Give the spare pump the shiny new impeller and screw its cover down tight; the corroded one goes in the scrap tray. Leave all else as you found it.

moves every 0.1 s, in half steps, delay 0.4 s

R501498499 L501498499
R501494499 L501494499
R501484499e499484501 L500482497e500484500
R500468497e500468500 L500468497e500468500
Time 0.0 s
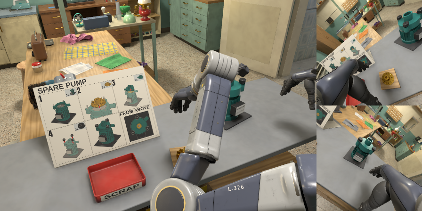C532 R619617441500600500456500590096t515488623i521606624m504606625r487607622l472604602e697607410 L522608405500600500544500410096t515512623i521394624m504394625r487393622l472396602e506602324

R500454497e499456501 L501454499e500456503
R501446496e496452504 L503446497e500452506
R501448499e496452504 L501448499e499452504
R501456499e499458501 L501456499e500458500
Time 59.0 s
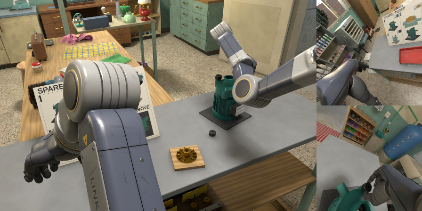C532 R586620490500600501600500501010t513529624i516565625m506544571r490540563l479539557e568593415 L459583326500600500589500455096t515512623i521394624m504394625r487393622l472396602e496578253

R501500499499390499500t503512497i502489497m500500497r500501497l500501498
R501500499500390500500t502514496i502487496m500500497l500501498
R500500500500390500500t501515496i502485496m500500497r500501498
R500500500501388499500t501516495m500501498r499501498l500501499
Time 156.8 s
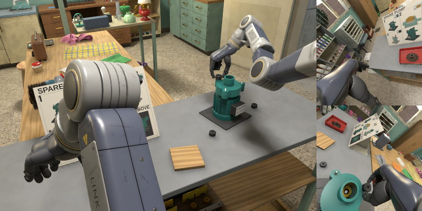C532 R562620501500600500401500485013t515527625i516566626m506543574r490540566l479539560e588580436 L459583326500600500589500455096t515512623i521394624m504394625r487393622l472396602e496578253

R503496497500504500500m500500497
R503496497500530500500t501518495i503483494m500500497r500500497l501501497
R503496497500562500500t501517495m500500497r500500497e466558454
R501496496501584501500t502517495m500500497
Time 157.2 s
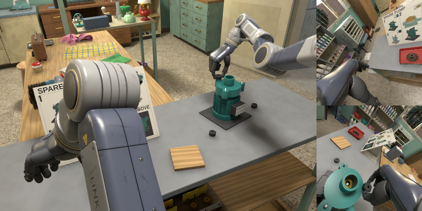C532 R562620501500600500405500468011t515528624i515564625m506544573r490540565l478539558e589577438 L459583326500600500589499455096t515512623i521394624m504394625r487393622l472396602e496578253

R501498496500598500500t503517495m500500497r500500497l500500498
R500498497500606500500
R501496499500610500500t505517495m500500497r500501497l500500498
R501496496500612500500e462538424
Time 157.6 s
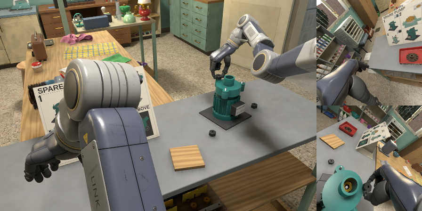C532 R562620501500600500400500491010t514529624i516564625m506544570r490540562l479540555e586584433 L459583326500600500589500455096t515512623i521394624m504394625r487393622l472396602e496578253

R501498496500612500500m500500497l500501498
R500498497500610500500
R500496497500610500500m500501498r499501499
R500496497500610500500
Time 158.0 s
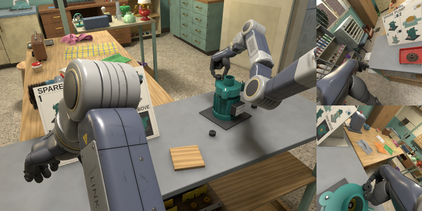C532 R562620501500600500430500571010t514529624i516564625m506544566r490540558l479540553e575599413 L459583326500600500589499455096t515512623i521394624m504394625r487393622l472396602e496578253

R500498497499610499500
R500498497499610499500t503516495r500501499
R499496499499612499500
R499496499497608497500
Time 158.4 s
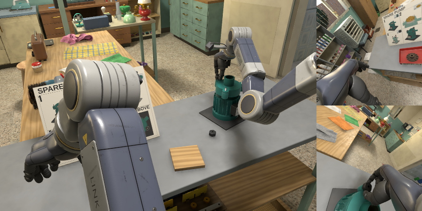C532 R563620501499600500506500600010t515530624i516565625m506544563r490541557l478541551e568600404 L459583326500600500589500455096t515512623i521394624m504394625r487393622l472396602e496578253

R500496497497600497500
R500496497499590499500t503513496i502485495r500501499
R501496499500556500500t501506499i500494499
R501496499500516500500t500499500i500501500r500499500
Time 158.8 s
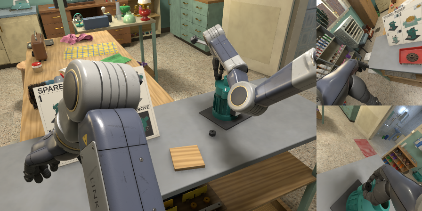C532 R562620501498600500578501563010t515529624i516565625m506545563r490542556l478541551e560588411 L459583326500600500589500455096t515512623i521394624m504394625r487393622l472396602e496578253

R500496497500472500500t500498500i500502500r500499500
R500494497500432500500t500497500i500503500
R501494496500408500500t500497500i500502500
R501494496500398500500e511570436
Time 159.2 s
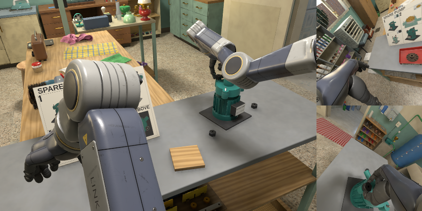C532 R562620501499600500599500516011t514529624i515565625m506545563r490543556l478541551e560577421 L459583326500600500589500455096t515512623i521394624m504394625r487393622l472396602e496578253

R501494499501392499500i501500500
R503494500503390500500
R503494500501390499500
R504496498500392500500
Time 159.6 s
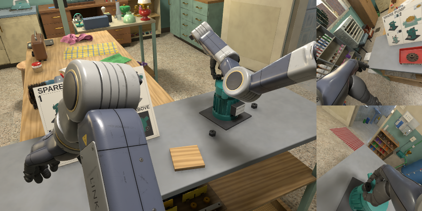C532 R562619500499600499578501563016t515525624i515569626m506545563r490542556l478541551e561591408 L459583326500600500589499455096t515512623i521394624m504394625r487393622l472396602e496578253

R504498498500392500500m500499502r500500502l500499501
R503500500501390501500t500499500i499500500m500499506r500501504l500499503
R503502500501388501500m500498507r500499504
R503504500500390500500m500499507r500499503l501499506
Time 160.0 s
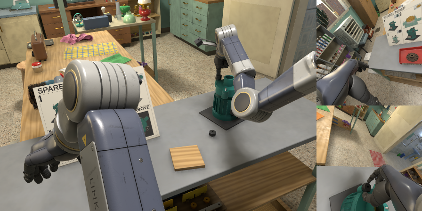C532 R562618500500600500507500600017t515525624i516569626m506545563r490542556l478541551e568600405 L459583326500600500589500455096t515512623i521394624m504394625r487393622l472396602e496578253

R503504500499390501500m500500505r500497504
R501502499499390501500
R503502497499394501500t500505500i500493499m500501503r500500505l500500503e538432578
R504502496500404500500
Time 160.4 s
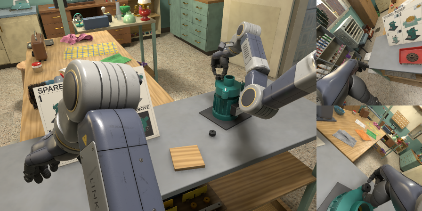C532 R562618501500600501432500573017t515524624i515570626m506543569r490541560l478540554e576597416 L459583326500600500589500455096t515512623i521394624m504394625r487393622l472396602e496578253

R503500497500414500500i500494500
R503498497500442500500t501500500i500501500
Rt500506499i501495499m500500499r500500499l500500499
R503498497500522500500t500512497i502488496m500500497r500500497l500500497
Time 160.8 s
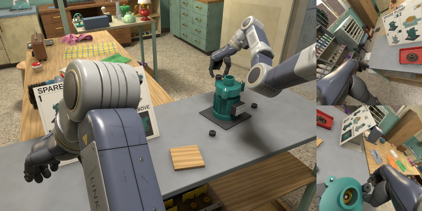C532 R562620501500600500400500502014t515526624i515567625m507543573r490539565l479539559e584584432 L459583326500600500589500455096t515512623i521394624m504394625r487393622l472396602e496578253

R503498497500560500500t501517495i503482494l501500497
R501498496500580500500m500500497r500500497
R501498496500594500500t502516495m500500497r500500497l501501498
R500498497499606501500i502483495m500500497l501500498e453562422
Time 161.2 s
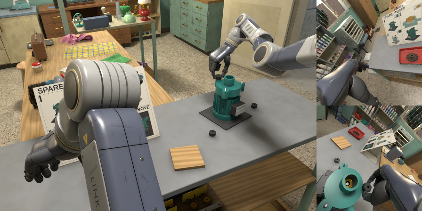C532 R562620501500600500405500470012t516527624i515565625m507544574r490540566l478539560e587579436 L459583326500600500589500455096t515512623i521394624m504394625r487393622l472396602e496578253

R500498497499610501500t504516496m500500497r500500497l500500498
R501498496500610500500m500500497r500500497l500500498
R501498496500610500500
R500498497500610500500m500500497r500501497l500501498
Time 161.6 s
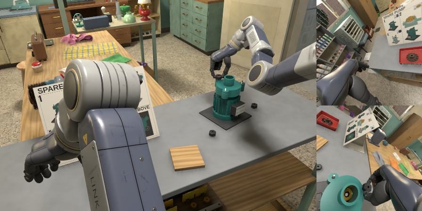C532 R562620501500600500406500533010t513529624i516564625m507544570r490540562l479540556e579594422 L459583326500600500589500455096t515512623i521394624m504394625r487393622l472396602e496578253

R500498497499612499500
R500498497499612499500m500500497l500501498
R500498497499610499500
R500498497499610499500m500501498r499501499l500501498
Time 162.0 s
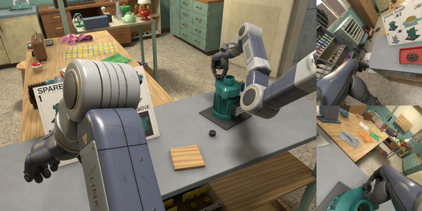C532 R562620501499600500461500592010t513529624i515565626m507544567r490540559l479540554e572601407 L459583326500600500589499455096t515512623i521394624m504394625r487393622l472396602e496578253

R500498497499612499500
R500498497499610499500
R500498497497600497500r500502499
R499498499496592499500t503514496i502483495r500501500
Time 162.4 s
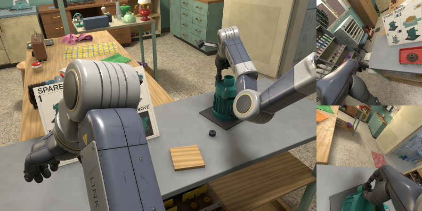C532 R563620501498600500542501591010t515529624i515565626m507544563r491541557l478541552e564596405 L459583326500600500589500455096t515512623i521394624m504394625r487393622l472396602e496578253

R501498499499564499500t501507498i501492498
Rt500499500i501500500r500499500
R500496497500480500500t500499500i500502500r500499500
R500496497499440501500t500498500i500503500e492552448
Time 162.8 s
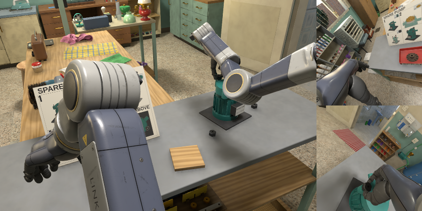C532 R562620501499600500594501535010t515529624i515565626m507545563r490543556l478542551e559580418 L459583326500600500589500455096t515512623i521394624m504394625r487393622l472396602e496578253

R500496497500414500500t500497500i500503500
R503494497500400500500t500496500i500502500
R501494499501392501500i500502500
R504494498503390500500m500500501r500500501l500500501
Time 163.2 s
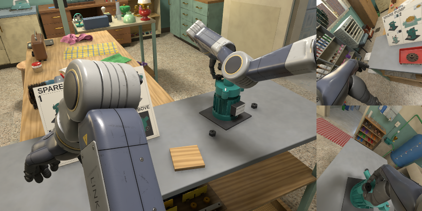C532 R562620501500600500596500529013t515527624i515567626m507545563r490542556l478542551e559582416 L459583326500600500589500455096t515512623i521394624m504394625r487393622l472396602e496578253

R504494498501390499500i500500499m500499505r500499502l500499503
R503496500501390499500m500498507r500499506
R503498500501390501500i500499500m500498508r500499504l501498505
R503500500500390500500m499500506l500499503
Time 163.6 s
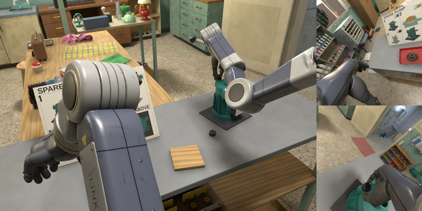C532 R562619500499600499550501587018t515524624i515570626m507545563r490542556l478542551e563597404 L459583326500600500589499455096t515512623i521394624m504394625r487393622l472396602e496578253

R503500500500390500500m499501504r500500502l501498504
R501502499499390501500m500500502e531468569
R504504498499390501500m500500502r500500502l501499503
R503502500499390501500r500500502
